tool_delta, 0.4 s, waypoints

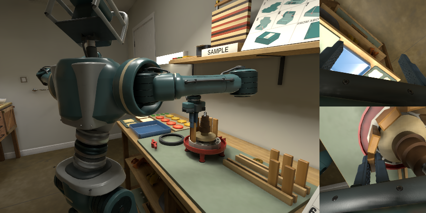R 168 271 830, 0 100 0, 91 0 41, 11. L -381 108 1062, 0 100 0, -82 0 57, 110. Base. Camera 461, 0 20 98, 100 2 0

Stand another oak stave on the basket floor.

R500500501500500500513 L500500500 B500500500
